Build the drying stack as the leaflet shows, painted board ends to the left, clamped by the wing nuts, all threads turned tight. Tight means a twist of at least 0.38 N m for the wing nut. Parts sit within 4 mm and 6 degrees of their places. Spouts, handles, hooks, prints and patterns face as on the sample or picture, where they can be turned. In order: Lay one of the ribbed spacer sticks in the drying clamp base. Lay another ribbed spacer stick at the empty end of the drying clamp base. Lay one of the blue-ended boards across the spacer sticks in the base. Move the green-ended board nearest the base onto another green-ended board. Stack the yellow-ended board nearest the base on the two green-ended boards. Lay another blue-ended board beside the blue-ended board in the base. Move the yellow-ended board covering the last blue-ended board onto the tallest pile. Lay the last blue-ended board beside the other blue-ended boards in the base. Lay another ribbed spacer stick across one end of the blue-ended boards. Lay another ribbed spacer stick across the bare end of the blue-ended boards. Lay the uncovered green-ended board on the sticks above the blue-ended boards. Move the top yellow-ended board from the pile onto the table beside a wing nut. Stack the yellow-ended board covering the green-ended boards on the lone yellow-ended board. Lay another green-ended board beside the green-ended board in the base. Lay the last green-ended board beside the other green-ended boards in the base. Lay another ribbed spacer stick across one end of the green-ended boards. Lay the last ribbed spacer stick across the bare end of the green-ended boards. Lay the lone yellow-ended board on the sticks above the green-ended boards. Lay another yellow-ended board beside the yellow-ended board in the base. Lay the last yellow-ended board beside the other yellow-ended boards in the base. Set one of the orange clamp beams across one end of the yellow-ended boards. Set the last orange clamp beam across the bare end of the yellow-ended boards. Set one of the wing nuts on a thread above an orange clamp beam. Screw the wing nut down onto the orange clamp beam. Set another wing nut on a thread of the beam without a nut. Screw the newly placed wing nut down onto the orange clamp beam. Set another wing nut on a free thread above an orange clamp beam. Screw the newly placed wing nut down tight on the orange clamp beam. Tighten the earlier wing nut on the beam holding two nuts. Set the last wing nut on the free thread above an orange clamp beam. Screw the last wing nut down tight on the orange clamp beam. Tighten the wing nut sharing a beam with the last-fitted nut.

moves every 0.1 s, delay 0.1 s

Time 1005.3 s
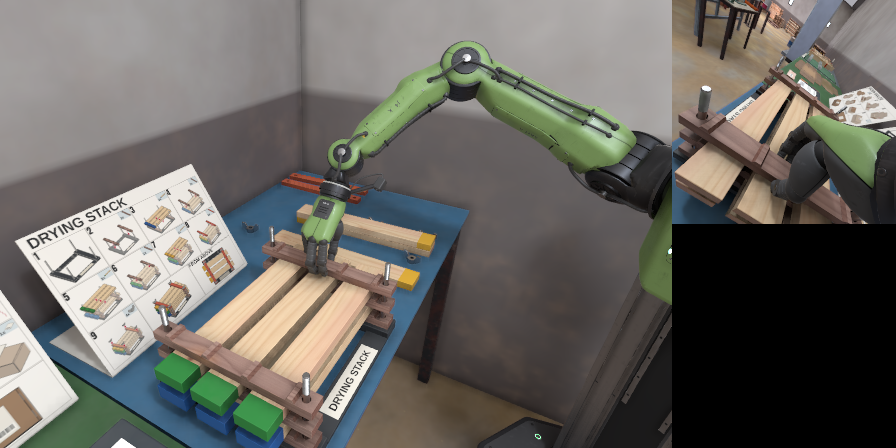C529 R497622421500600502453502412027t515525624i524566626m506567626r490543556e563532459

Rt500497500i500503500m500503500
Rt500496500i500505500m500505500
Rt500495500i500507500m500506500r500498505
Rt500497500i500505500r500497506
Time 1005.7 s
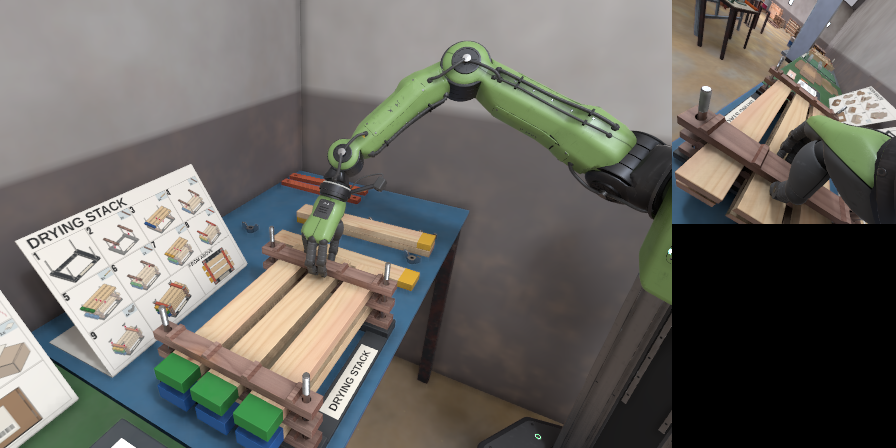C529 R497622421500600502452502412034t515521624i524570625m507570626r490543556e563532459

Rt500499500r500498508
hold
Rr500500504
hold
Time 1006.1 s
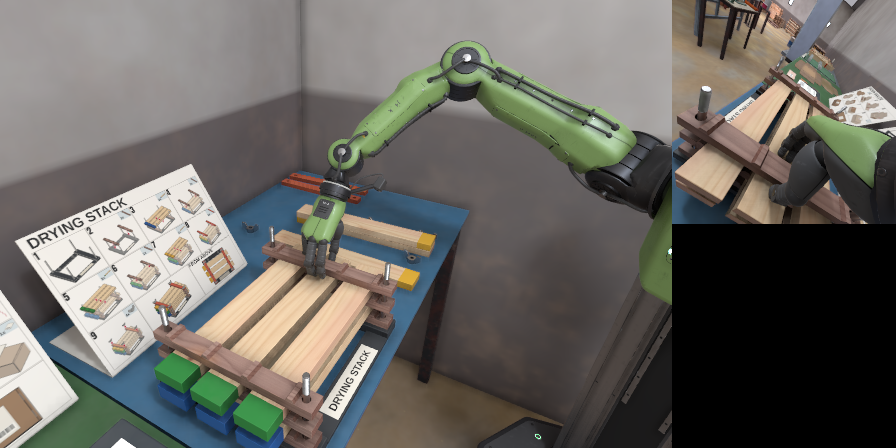C529 R497622421500600502453502412042t515518624i524575626m507575626r490540564e563532459

hold
R500491500498499499500
R500481501495499499500
R500476502494499498500
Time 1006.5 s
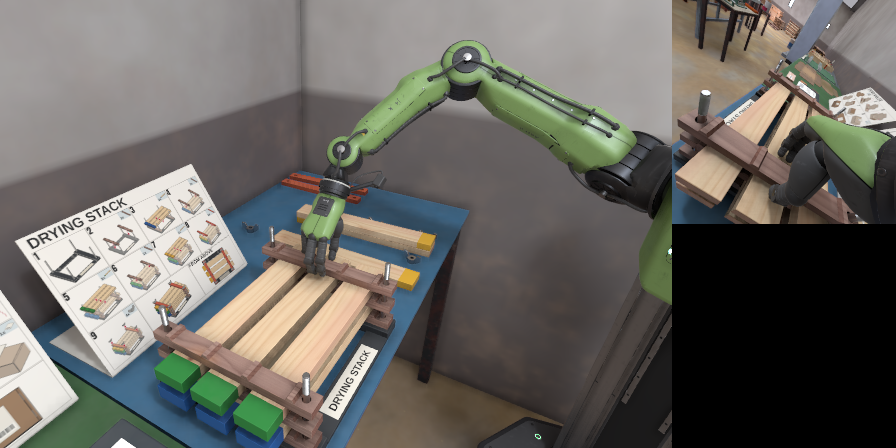C529 R497621421500600501453501412042t515518624i524575626m507575626r490540566e563532459

R500476504495499497500
R499482509496499497500
R499490516496499497500
R502498526495499496500
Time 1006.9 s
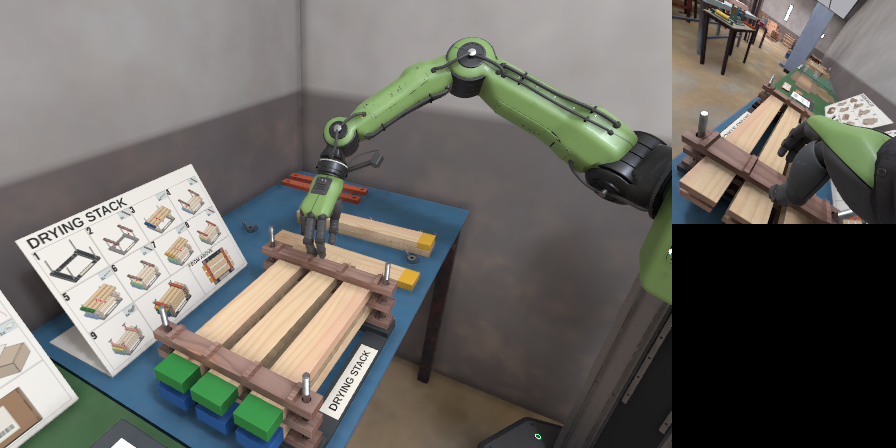C529 R497611422503600494454496411042t515518624i524575626m507575626r490540566e566531462

R504504536494499496500
R508510544494498496500
R512514548495497496500
R515516548496496497500
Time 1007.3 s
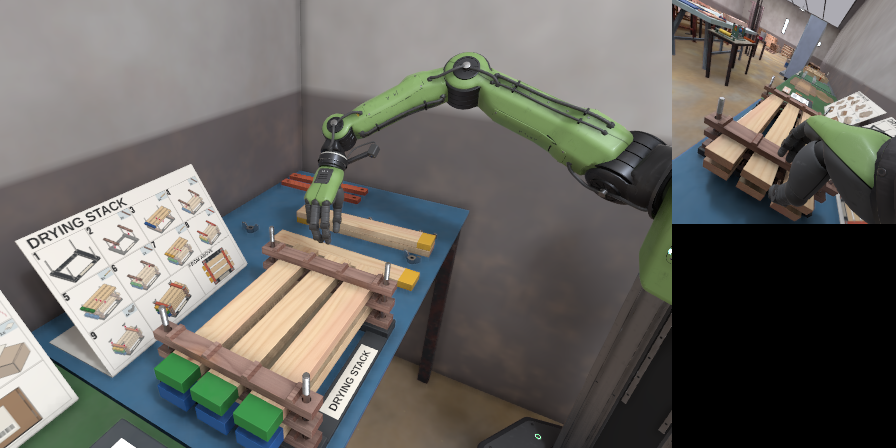C529 R500613439509598484456490411042t515518624i524575626m507575626r490540566e568538470

R516517547497496498500
R515519546499497500500
R513520542501498501500
R509516528502499501500
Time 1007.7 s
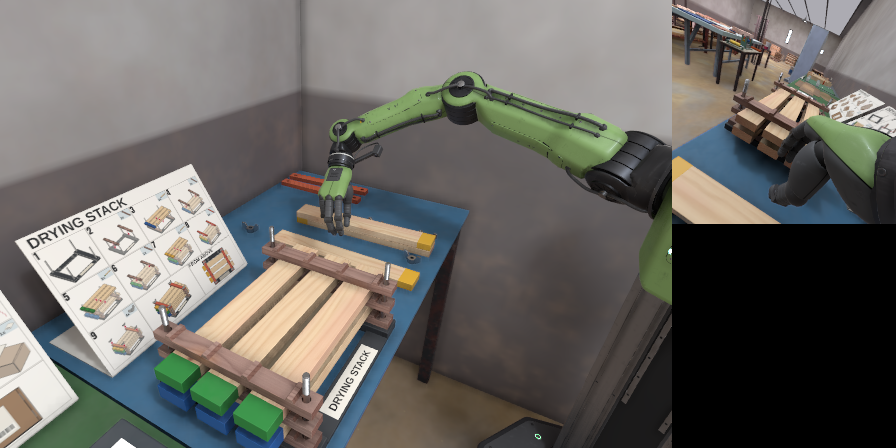C529 R507621459511597481460487409042t515518624i524575626m507575626r490540566e572549477

R504510513
R501505504501500501500
hold
hold
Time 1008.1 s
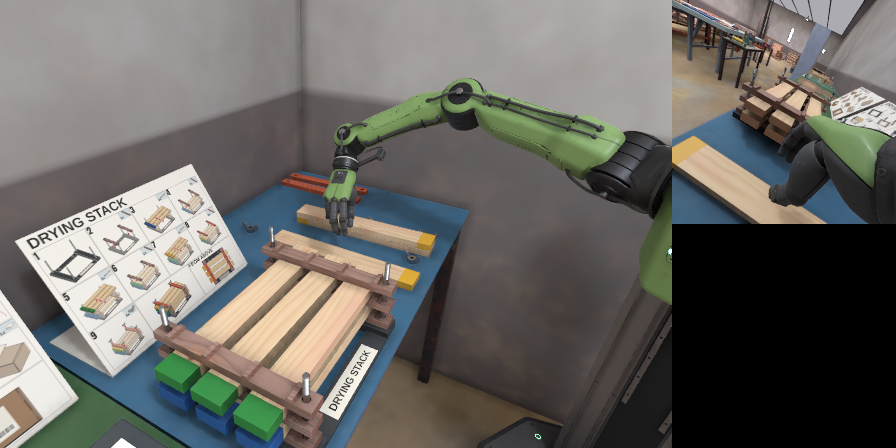C529 R509625465510598482461488409042t515518624i524575626m507575626r490540566e573553479

hold
hold
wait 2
B503500497
B511500491
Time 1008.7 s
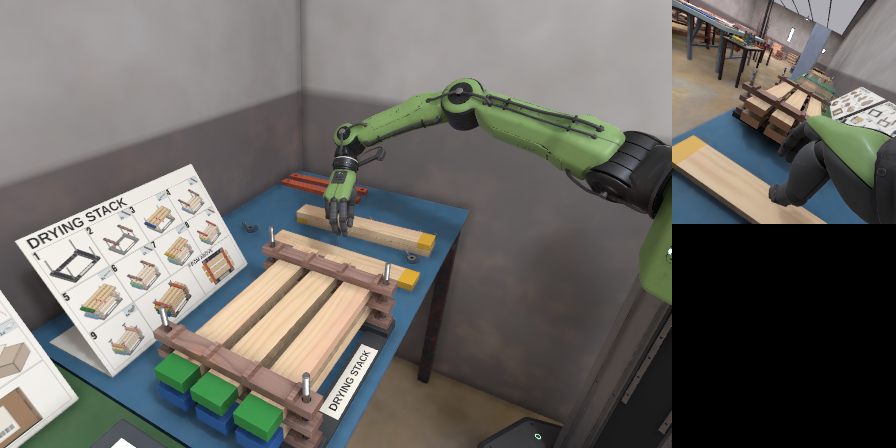C529 R509625465510598483461488409042t515518624i524575626m507575626r490540566e573553479

B517500485
B514500487
R499500499
hold
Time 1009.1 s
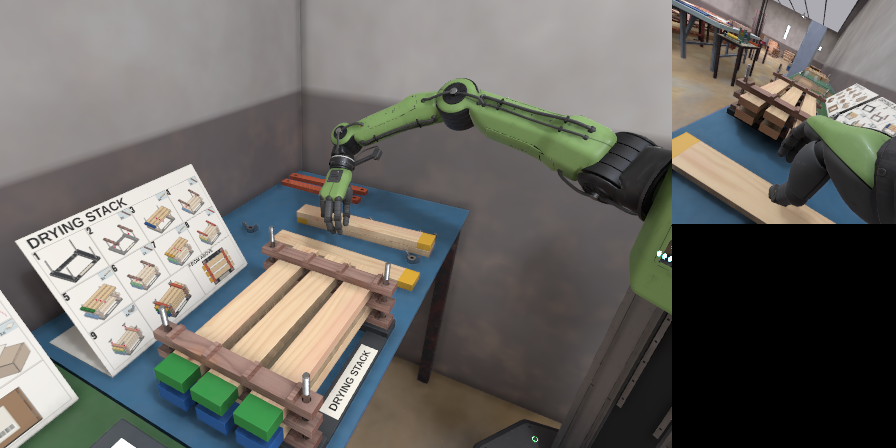C529 R506625468510598482458488410042t515518624i524575626m507575626r490540566e571553479

hold
hold
hold
hold
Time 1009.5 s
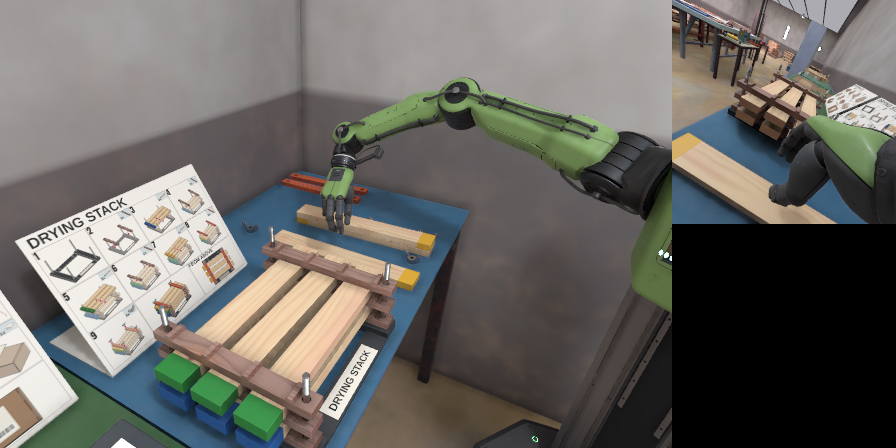C529 R507625468509598482458488410042t515518624i524575626m507575626r490540566e571552479

hold
R501505500501500501500t500497500i500504500m500504500
R500512499503500501500t500488500i500512500m500512500
R500518499504500501500t500487500i500513500m500514500
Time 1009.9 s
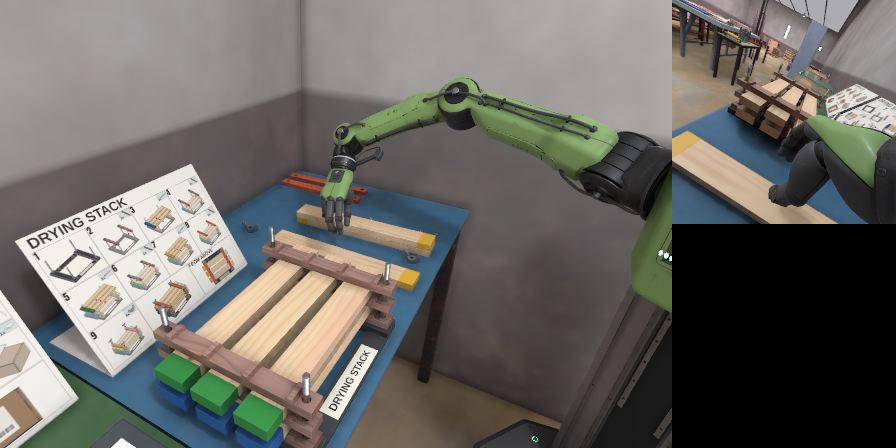C529 R507626468509598483458488410045t515517624i524577626m507577626r490540566e571553479

R501520499504501502500t500490500
R501521499504501502500
R501521500504502502500
R501519500504502503500
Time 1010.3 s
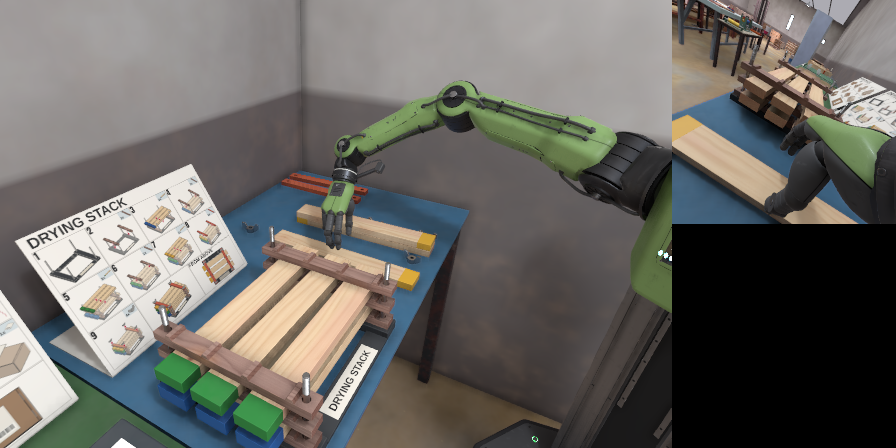C529 R507634468507599489457492410069t515505625i524588626m507589626r490540566e571554479

R501517500503501502500
R501512499503501501500
R500507499502501501500
R500506499501501501500
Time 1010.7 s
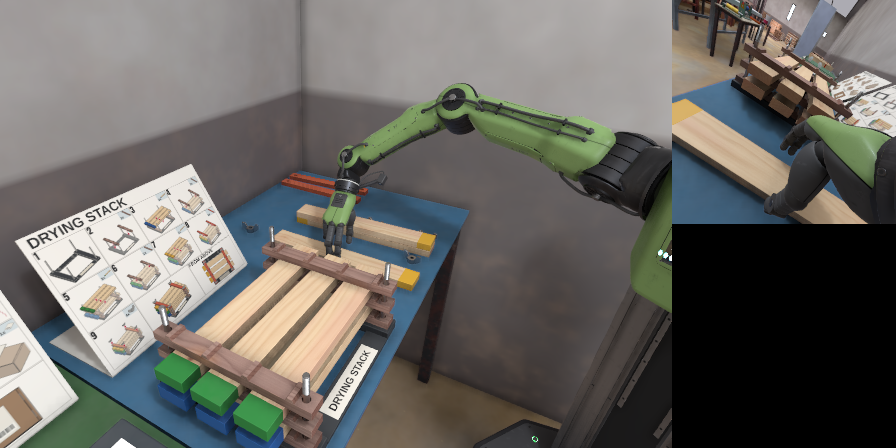C529 R507642468504600494455496411069t515505625i524589626m507589626r490540566e571555480

R500507500502501502500
R500507500
R500507499502501501500
R500506499502501501500
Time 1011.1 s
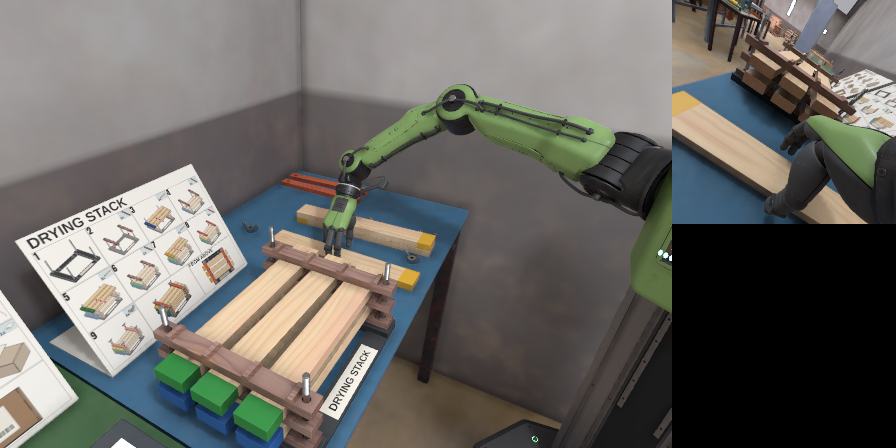C529 R507644468502600496454497411069t515505625i524589626m507589626r490540566e571556480

R500506500502501501500
R501506500502501501500
R501506500
R500503499501500501500
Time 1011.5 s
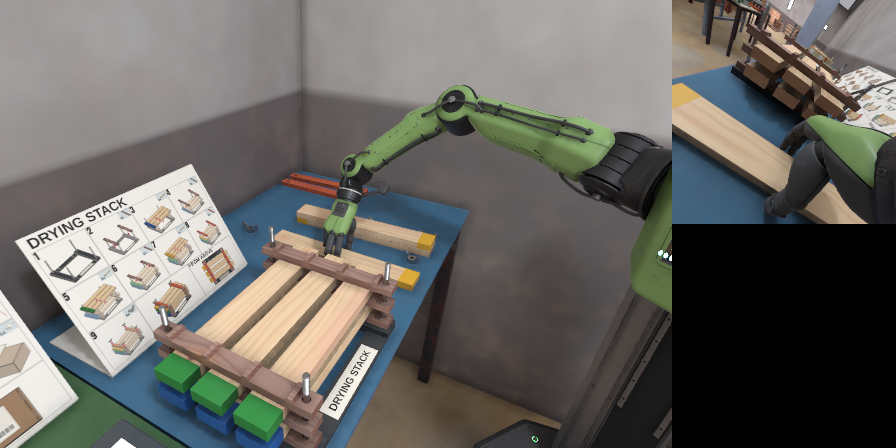C529 R507647468501600499453499412069t515505625i524589626m507589626r490540566e571556480

hold
hold
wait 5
Rt500505500i500496500m500495500
hold
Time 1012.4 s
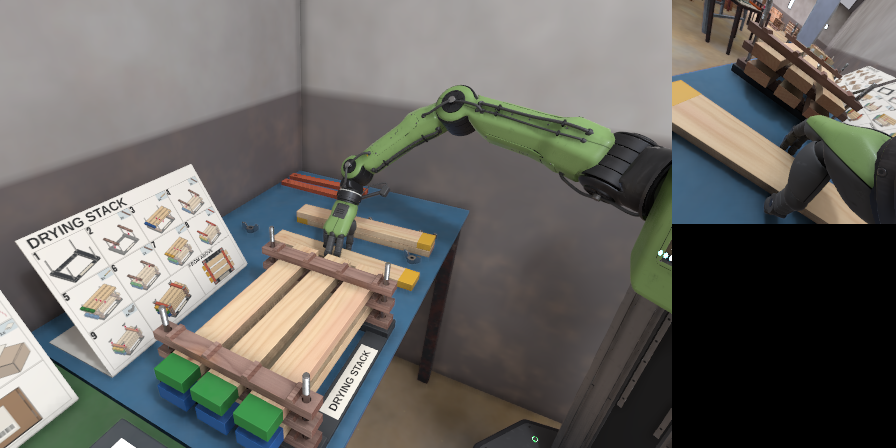C529 R507648468500600500453500412069t515505625i524589626m507589626r490540566e571556480

Ri500496500m500495500
Rt500504500i500495500m500495500
Rt500504500i500495500m500495500
Rt500504500i500495500m500495500
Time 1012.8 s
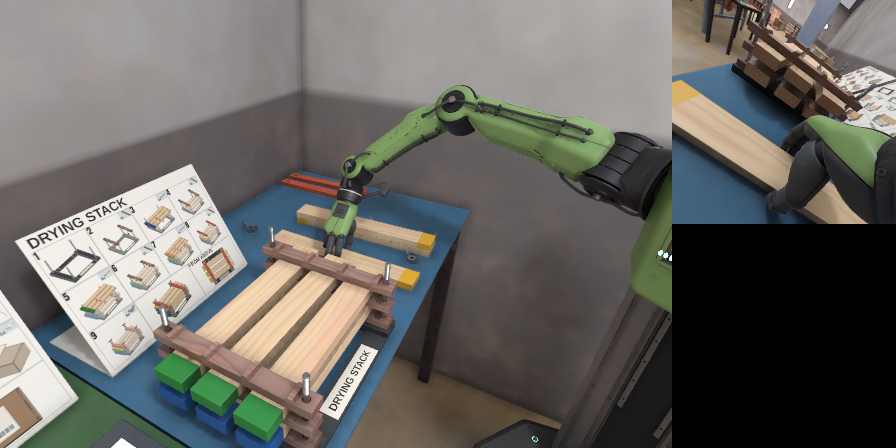C529 R507648468500600500453500412057t515510625i524582626m507582626r490540566e571556480

Rt501500500i500499500m500499500
Rt501510499i499496499m500495498r500500499
Rt501521497i499491499m499491497r500500497
Rt502529495i499487499m499487497
Rt502527495r500500497
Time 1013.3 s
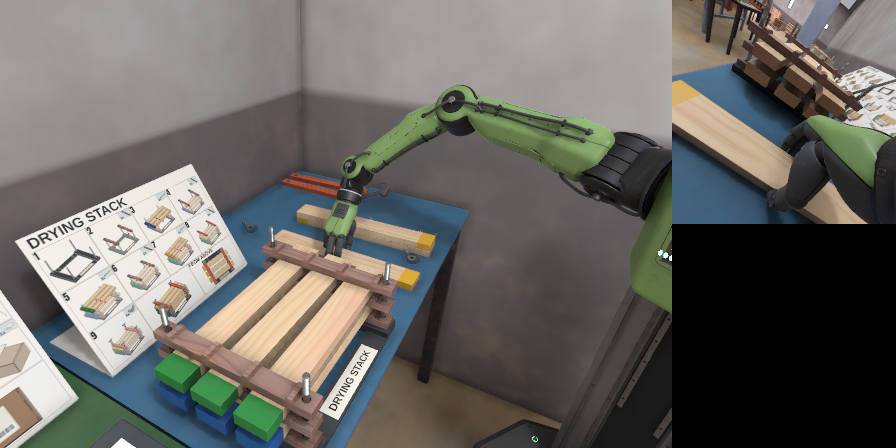C529 R507648468500600500453500412053t515512624i524580625m507580625r490540565e571556480

Rt502528495i499485498m500485497r500500497
Rt502528494
Rr500500497
hold
R500499500r500501497
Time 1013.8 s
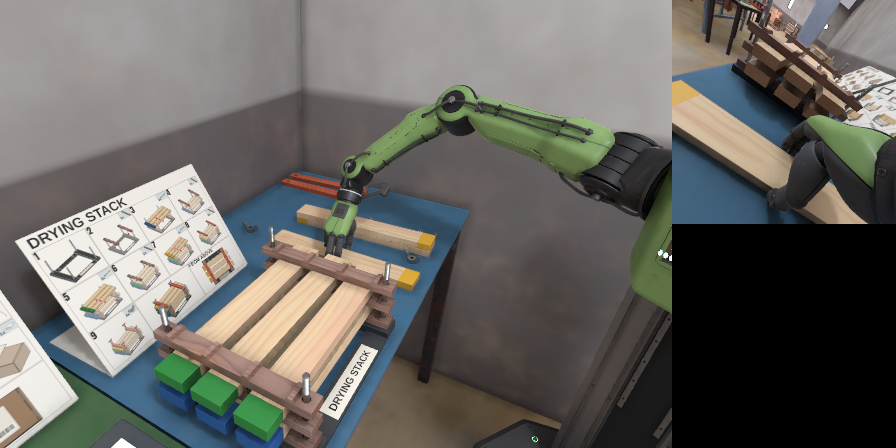C529 R507648468500600499453499412052t515513624i524580625m507580625r490540561e571556480

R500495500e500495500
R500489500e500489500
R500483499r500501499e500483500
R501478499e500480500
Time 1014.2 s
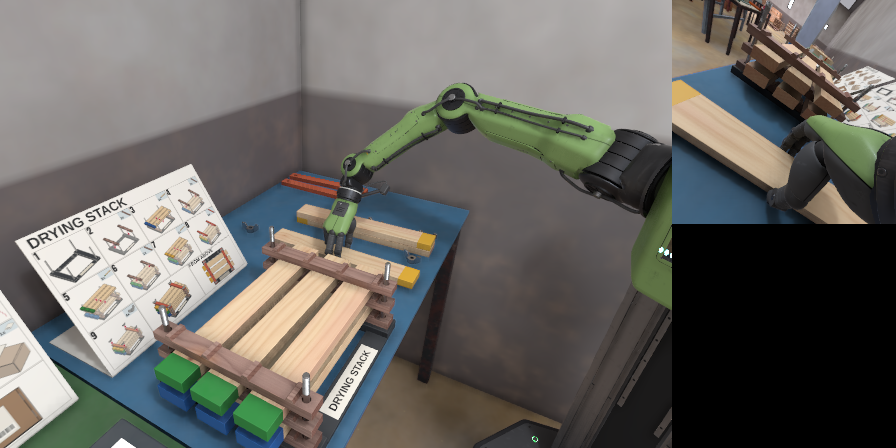C529 R507646468500600499453499412052t515513624i524580626m507580625r490541557e571554480

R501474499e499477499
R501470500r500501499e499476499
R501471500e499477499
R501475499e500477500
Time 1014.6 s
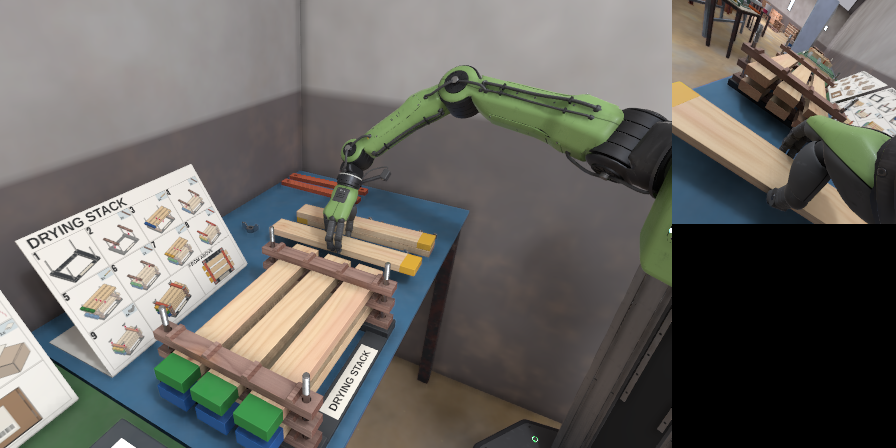C529 R507635468500600499453499412052t515513624i524580626m507580625r490542557e571545480

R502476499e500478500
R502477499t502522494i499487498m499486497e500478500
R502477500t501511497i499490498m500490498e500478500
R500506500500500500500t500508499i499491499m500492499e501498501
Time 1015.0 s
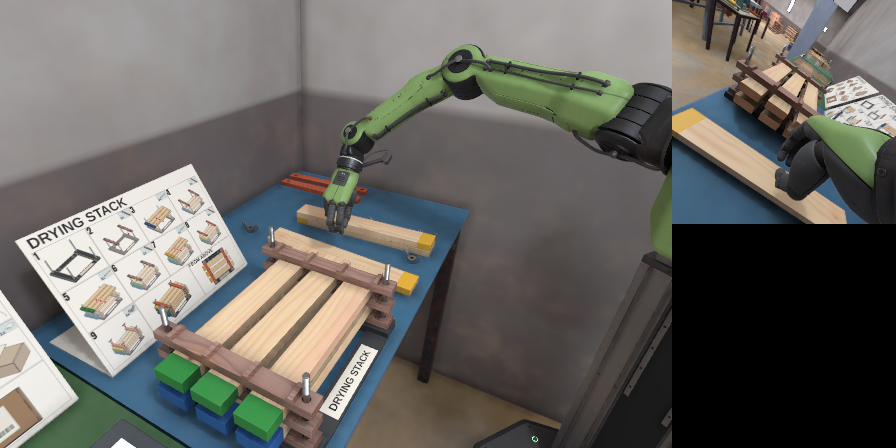C529 R507625468500600499453499412009t517541619i523564623m506564622r490543556e571535480

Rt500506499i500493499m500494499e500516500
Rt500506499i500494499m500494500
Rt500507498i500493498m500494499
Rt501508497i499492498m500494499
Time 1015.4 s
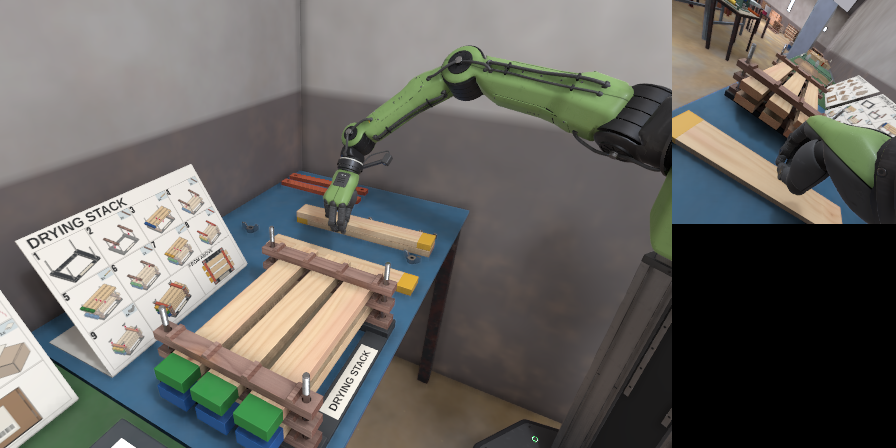C529 R506627468500600498453499412000t517547618i523557623m506555621r490543556e571536480

Rt500506497i499493498m500496499
Rt499492503i500505502m500509503r500499503
Rt498470506i502523503m501526504r500497506
R500500500t498460505i502529502m501530503r500499506
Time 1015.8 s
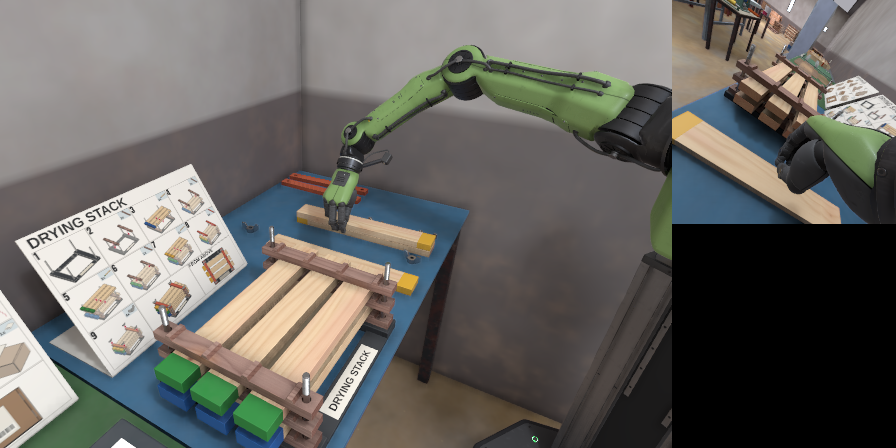C529 R507626468500600499453499412000t517547619i523556624m506554622r490543556e571536480

Rt499466503i500526500m500525501r500499506
Rm499514500r500500505
Rm499507500
hold
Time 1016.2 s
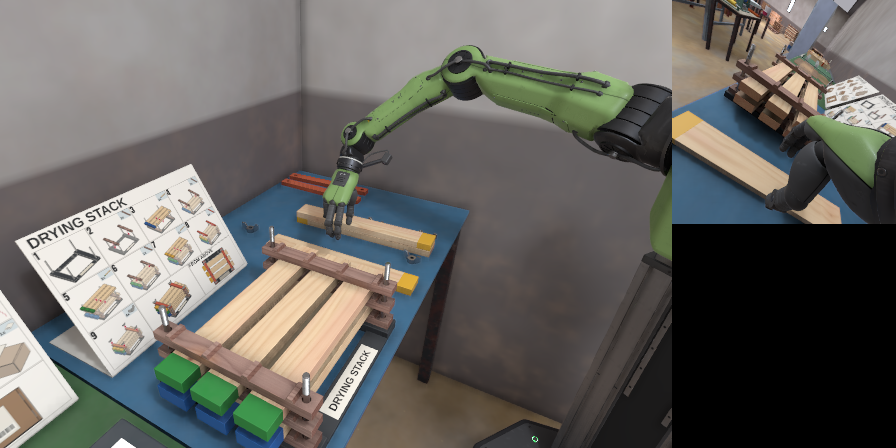C529 R507626468500600498453499412065t515507625i524587626m507586625r490540564e571536480

hold
hold
hold
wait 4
R499497495
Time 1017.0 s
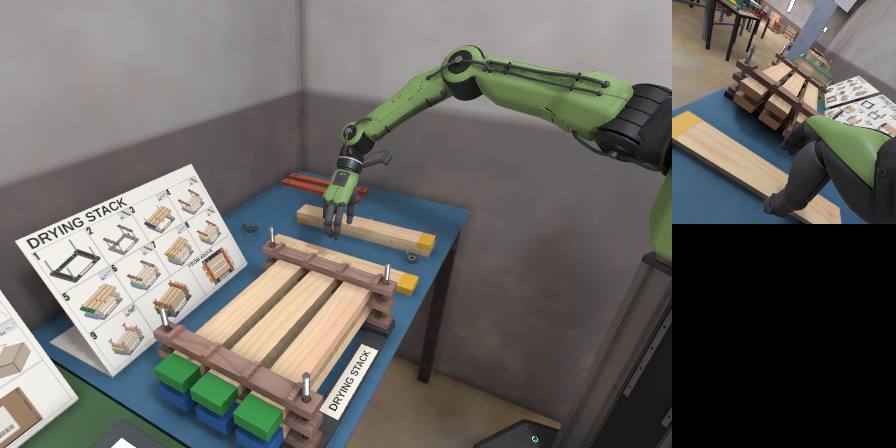C529 R507627468500600498453499412069t515505625i523589625m506589625r490541566e571536480

R497495490500499500500
R496495487
R497496489500499499500
R498497493
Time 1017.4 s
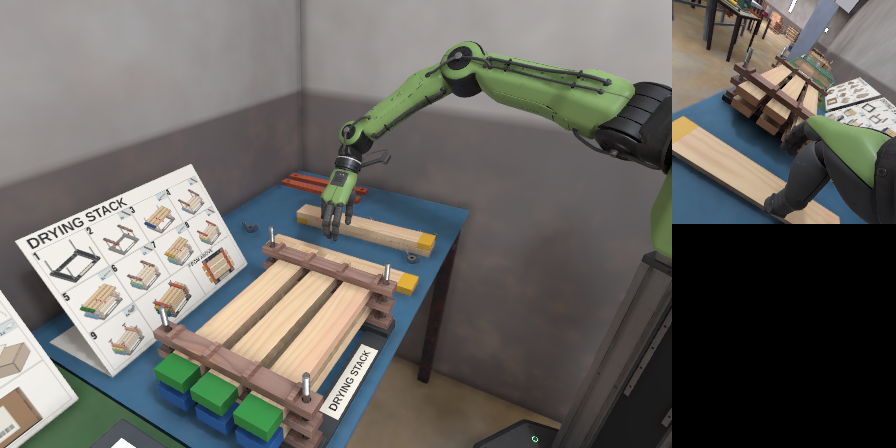C529 R505625464500600499454499411069t515505625i523589625m506589625r490541566e570534479

hold
hold
hold
R500502500e501504501
R500507500e501510501
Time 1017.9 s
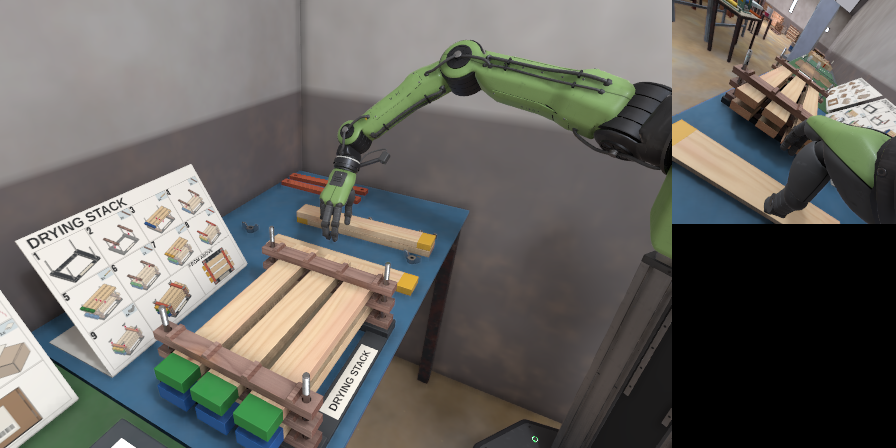C529 R505624463501600499455499411069t515505625i523589625m506589625r490541566e569533478

R500515500e501516501
R499522500e501520501
R499528500e501523501
R499526500e501523501
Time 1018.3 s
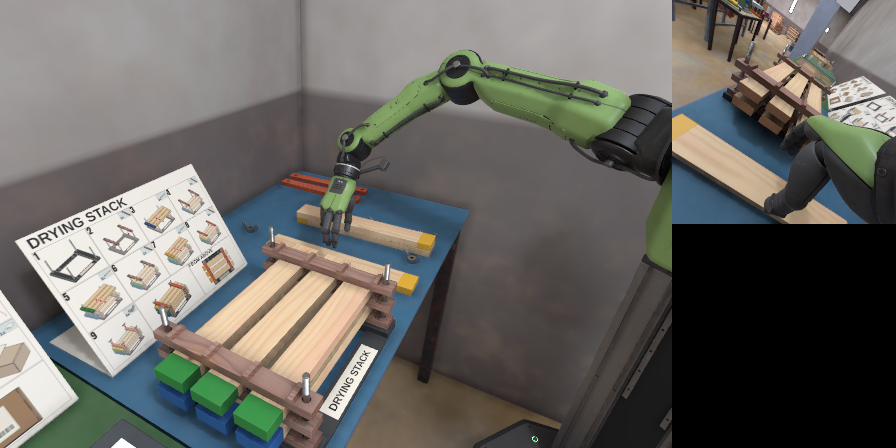C529 R505630463501600499455499411069t515505625i523589625m506589625r490541566e570540478

R499523500e501522501
R499522500e500522500
R499523500e500522500
R499521500e500522500
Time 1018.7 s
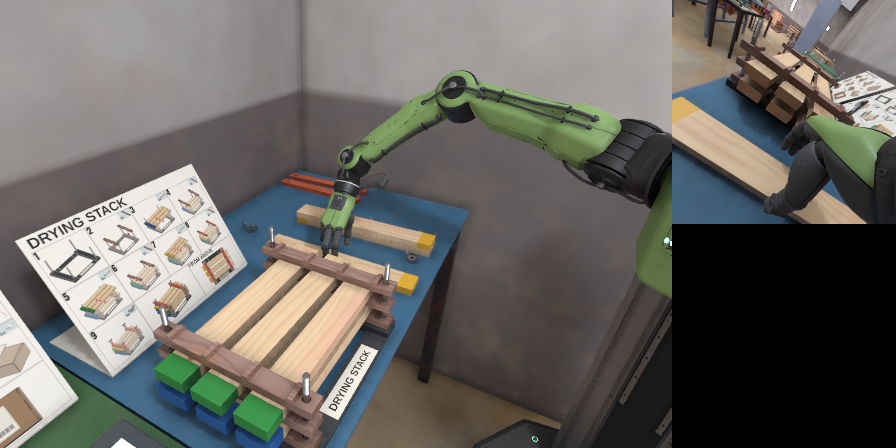C529 R505640463501600499454500411069t515505625i523589625m506589625r490541566e570550478

R499516500e500521500
R499508500e500512500
hold
hold
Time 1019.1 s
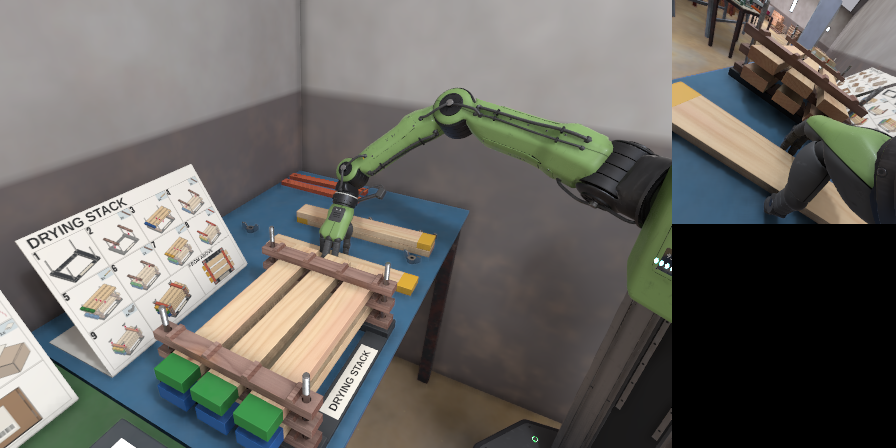C529 R505648463501600498455499411069t515505625i523589625m506589625r490541566e569558478

R501500499
hold
Rt500501500i500498500m500498500
Rt500504500i500495500m500495500
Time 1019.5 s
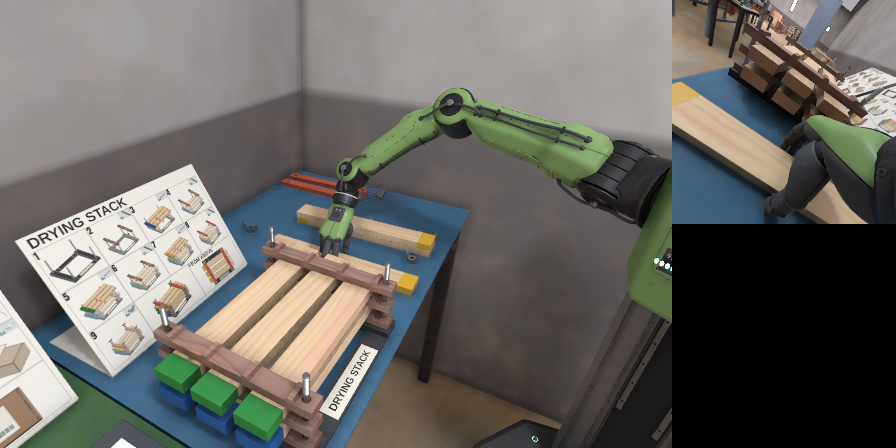C529 R505648463501600499455499411069t515505625i523589625m506589625r490541566e569557478

hold
Rt500504500i500495500m500495500
Rt500504500i500495500m500495500
Ri500495500m500495500
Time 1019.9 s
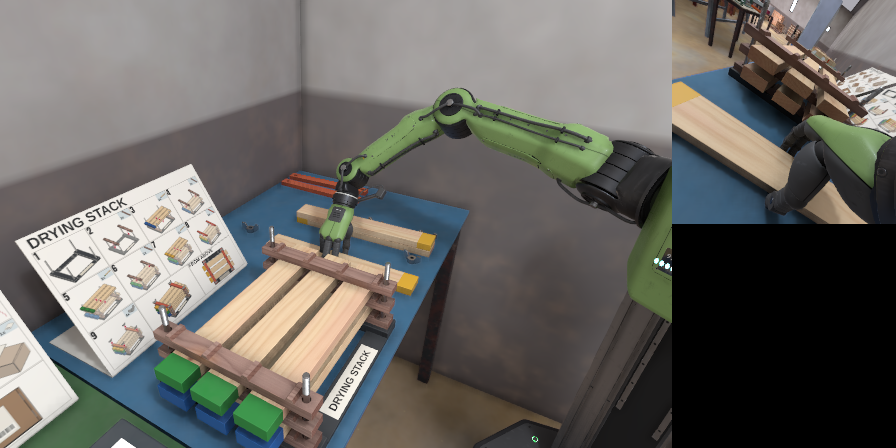C529 R505648463501600499455499411059t515509625i523583625m506583625r490541566e569557478

Rt500504500i500495500m500495500
Rt500501500i500499500m500499500
Rt501513499i500495500m500495499r500500498
Rt501524497i499490499m500491498r500500497
Rt502528495i499487498m500488497
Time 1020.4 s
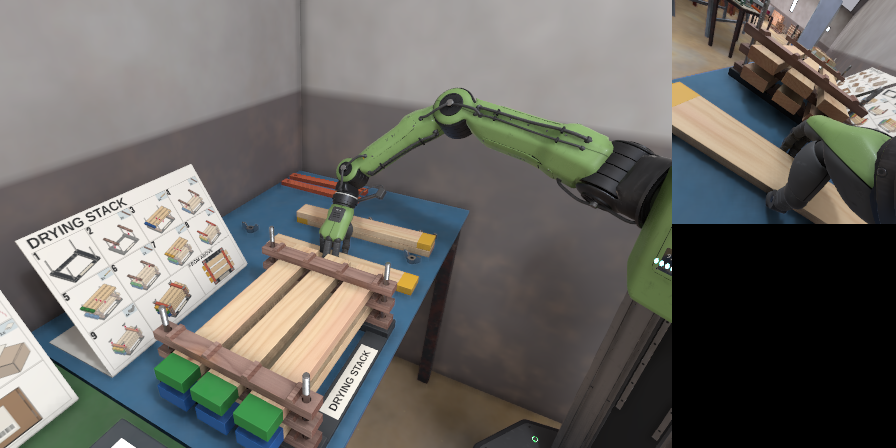C529 R505648463501600499455499411054t515511625i524580626m506580625r490541565e569557478

Rm500487497r500500497
Rt502528494i499484497m500485496r500500497
hold
Rr500500497
hold
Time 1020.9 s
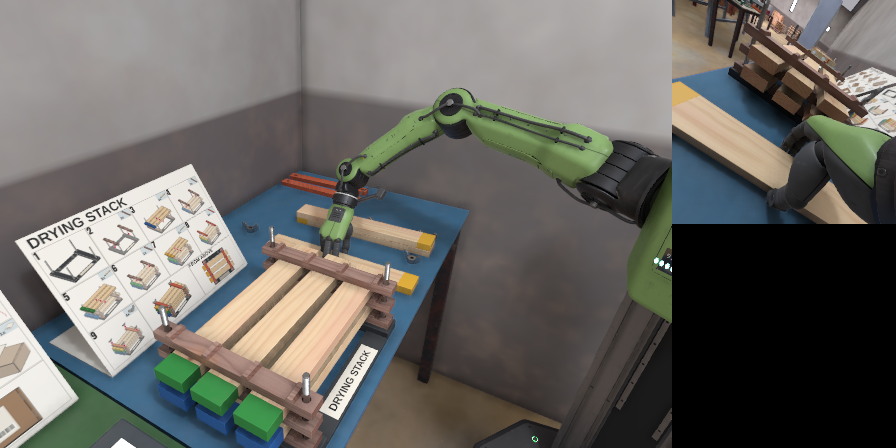C529 R505648463501600498455499411052t515512624i524579625m507579625r490541561e569558478

R500498500
R500494500i499485498r500501498e501495501
R500488500e501489501
R501482499e501483501
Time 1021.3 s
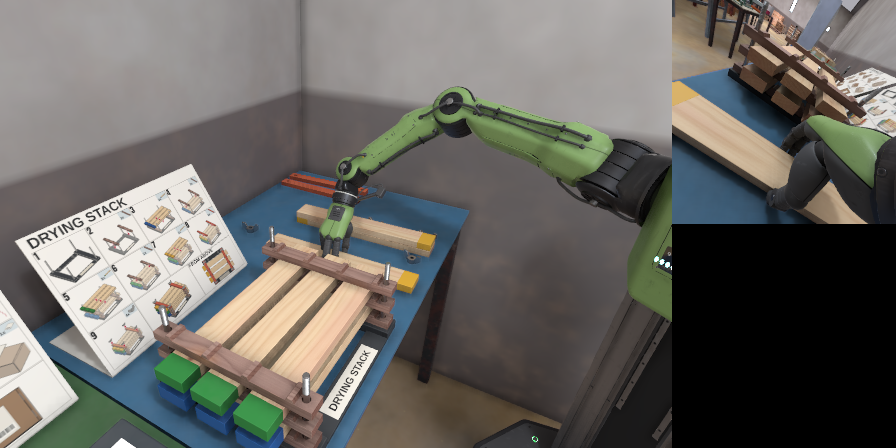C529 R505647463501600498455499411052t515512624i524579625m507579625r490541558e569557478

R501478499r500501498e501479501
R501474500e500477500
R500471500e500477500
R500471499e500477500
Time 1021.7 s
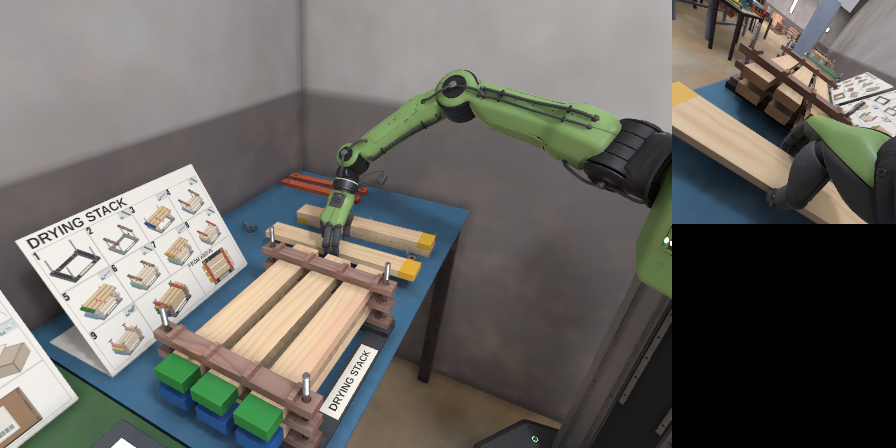C529 R505637463501600498455499411052t515512624i524579625m507579625r490542556e569548478

R501473499e500477500
R502476500e500478500
R502475500e500478500
R502475500e500478500
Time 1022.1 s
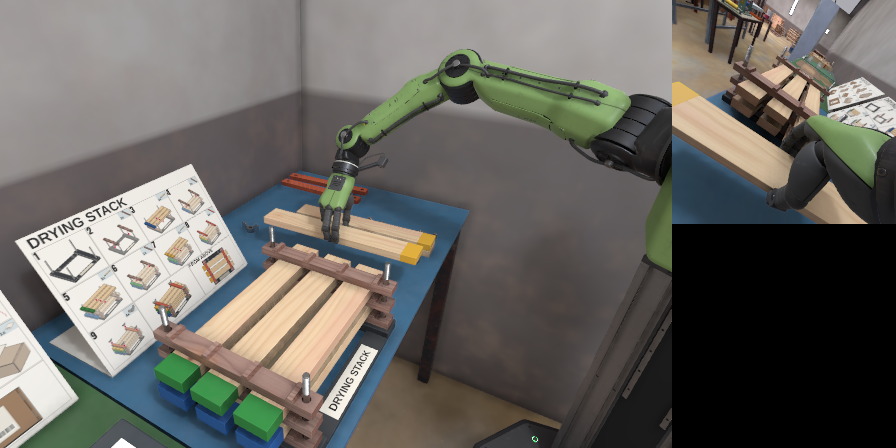C529 R505626463502600498455499411052t515512624i524579625m507579625r490542556e569538478

R501475499e500478500
R501476499e500478500
R502475499e500478500
R502476500e501478501
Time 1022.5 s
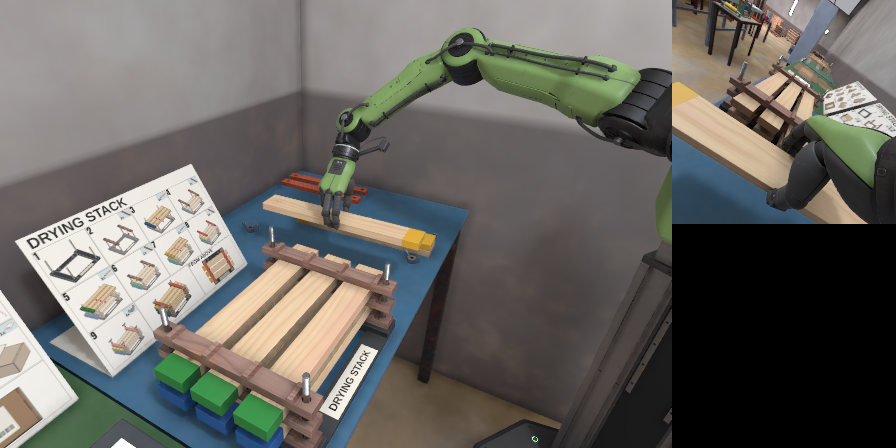C529 R505616463502600498455499411052t515512624i524579625m507579625r490542556e569528478

R502475500e501478501
R502475499e500478500
R501476499e500478500
R501476499e500478500
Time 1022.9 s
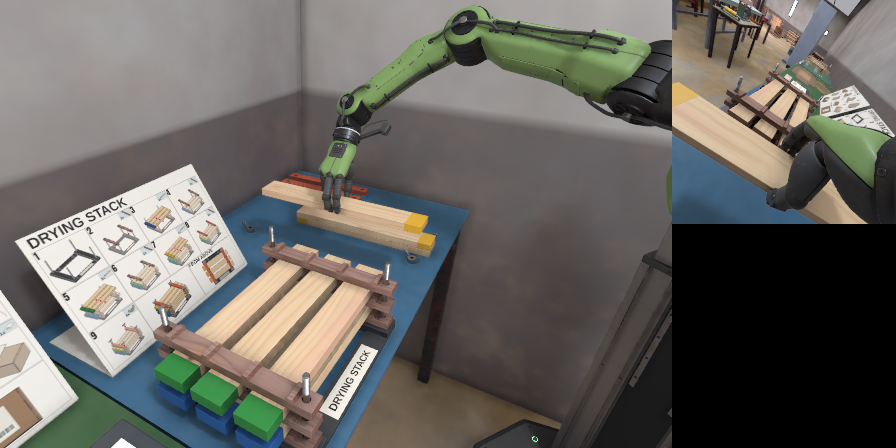C529 R505606463502600497455498411052t515512624i524579625m507579625r490542556e569518478

R502476500e500478500
R502476500e501478501
R502479500e501479501
R501484499e501481501
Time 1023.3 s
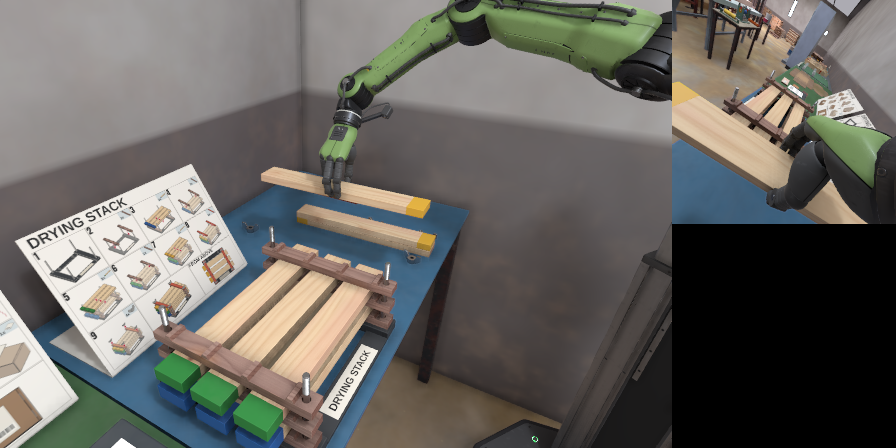C529 R505596463502600498455499411052t515512624i524579625m507579625r490542556e569508478

R501490499t503529495r500501500e501488501
hold
hold
hold
